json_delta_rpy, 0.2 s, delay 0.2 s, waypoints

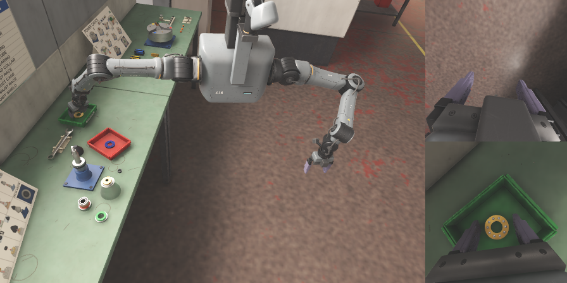R -145 -835 929, -34 -34 -88, -70 71 0, 70. L 298 444 917, 0 0 -100, 0 -100 0, 94. Base. Camera 1147 -259 2043, -68 12 -72, 9 99 8

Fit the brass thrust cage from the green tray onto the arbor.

{"right": {"position": {"x": 0.9, "y": 0.5, "z": -2.0}, "grip": 0.32}, "left": {"position": {"x": 0.0, "y": -0.1, "z": 0.0}}, "base": {"forward": 0.0, "left": -0.1, "turn_left": 0.0}}
